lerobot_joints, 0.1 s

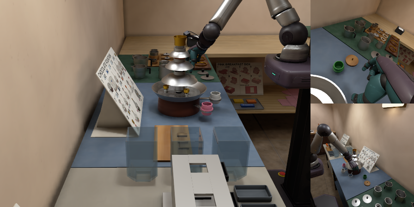R joints 48 37 43 120 83 -50 -31, 488 -172 153, 25 5 -97, 18 -98 0, 45, tips 15 6 124, 15 88 125, 6 44 74, -10 40 66, -21 39 59. Torso joints 689. Base. Camera 685 1435 642, -2 -92 -39, -100 2 -1
{"j1.pos": 48.4, "j2.pos": 37.0, "j3.pos": 43.0, "j4.pos": 120.3, "j5.pos": 83.0, "j6.pos": -49.5, "j7.pos": -30.7, "grip.pos": 47, "thumb_x.pos": 15.1, "thumb_y.pos": 5.6, "thumb_z.pos": 124.1, "index_x.pos": 15.2, "index_y.pos": 87.6, "index_z.pos": 125.4, "middle_x.pos": 6.2, "middle_y.pos": 43.6, "middle_z.pos": 74.0, "ring_x.pos": -10.2, "ring_y.pos": 40.0, "ring_z.pos": 65.9, "little_x.pos": -21.2, "little_y.pos": 38.8, "little_z.pos": 59.4, "t1.pos": 689.0, "forward.pos": 0.0, "left.pos": 0.0, "turn_left.pos": 0.0}

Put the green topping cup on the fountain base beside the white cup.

{"j1.pos": 46.5, "j2.pos": 44.7, "j3.pos": 40.2, "j4.pos": 107.7, "j5.pos": 82.4, "j6.pos": -47.7, "j7.pos": -39.3, "grip.pos": 47, "thumb_x.pos": 15.0, "thumb_y.pos": 5.7, "thumb_z.pos": 124.2, "index_x.pos": 15.3, "index_y.pos": 87.5, "index_z.pos": 125.3, "middle_x.pos": 6.3, "middle_y.pos": 43.7, "middle_z.pos": 74.2, "ring_x.pos": -10.3, "ring_y.pos": 39.9, "ring_z.pos": 65.8, "little_x.pos": -20.9, "little_y.pos": 38.8, "little_z.pos": 59.5, "t1.pos": 689.1, "forward.pos": -0.1, "left.pos": -0.1, "turn_left.pos": 0.0}
